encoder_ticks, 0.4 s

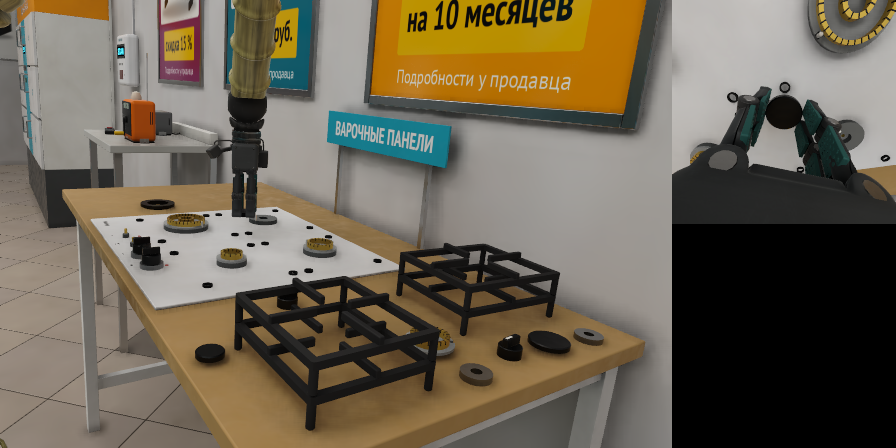R joints 129 36 25 111 -67 -46 97, 693 -279 74, 1 1 -100, 77 64 1, 44. Torso joints 656. Base. Camera -173 -1102 344, 81 53 -24, 56 -82 7
3517,2461,2331,3310,1280,1530,3156,44,656,0,0,2048

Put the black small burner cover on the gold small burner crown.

3608,2543,2231,3420,1208,1544,3168,34,656,0,0,2048
